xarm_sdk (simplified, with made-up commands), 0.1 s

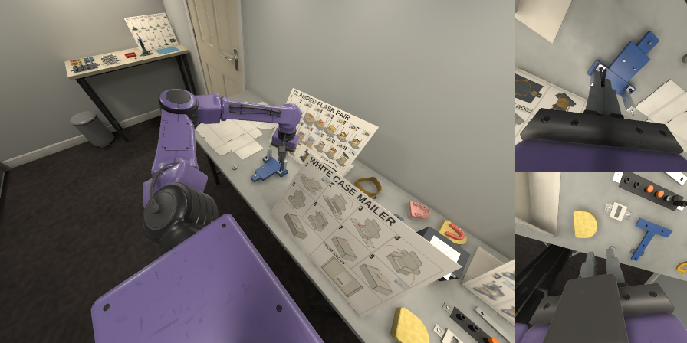R 411 -300 212, 0 0 -100, 48 -87 0, 20. L 491 392 125, 1 0 -100, -44 90 0, 4. Base. Head 52 52. Camera 96 59 672, 38 49 -79, 79 -61 0
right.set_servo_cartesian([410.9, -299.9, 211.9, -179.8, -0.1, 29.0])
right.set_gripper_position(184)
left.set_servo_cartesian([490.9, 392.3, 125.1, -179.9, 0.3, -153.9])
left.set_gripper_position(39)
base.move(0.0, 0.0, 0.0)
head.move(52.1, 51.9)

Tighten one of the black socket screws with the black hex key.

right.set_servo_cartesian([411.2, -299.6, 212.0, -179.8, -0.1, 29.0])
left.set_servo_cartesian([490.8, 393.7, 124.0, -180.1, 0.1, -189.2])
left.set_gripper_position(0)
head.move(52.0, 51.9)
